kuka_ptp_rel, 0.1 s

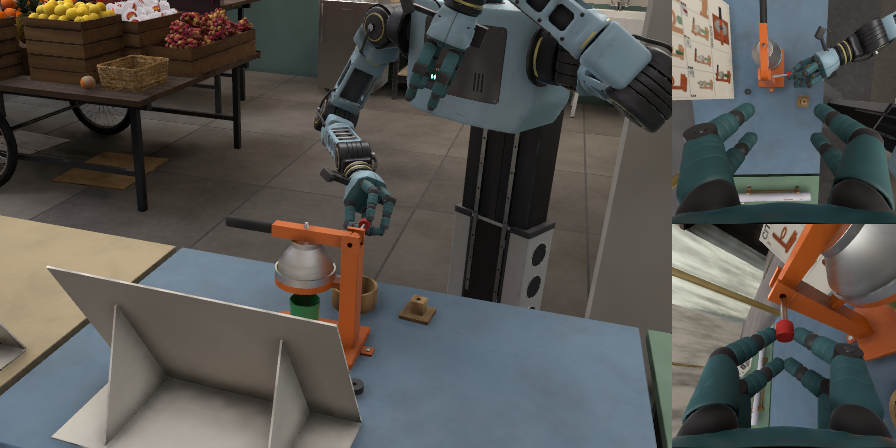R joints 0 35 -49 123 -154 20 -29, 387 50 209, 52 81 -26, 25 -44 -87, 14, tips 19 -14 130, 19 16 131, -19 7 128, -19 -7 128. L joints 88 52 -51 122 -73 105 -77, 379 142 470, 13 -26 -95, -87 -49 1, 61, tips 19 39 131, 19 -38 131, -19 -39 131, -19 39 131. Torso joints 834. Base. Camera 1237 859 719, -63 -67 -40, -74 67 3

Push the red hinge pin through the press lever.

R: PTP_REL {A1 -0.22, A2 -0.47, A3 0.39, A4 -0.17, A5 0.86, A6 0.32, A7 -1.10}
R: GRIP(0.4)
L: GRIP(61.2)
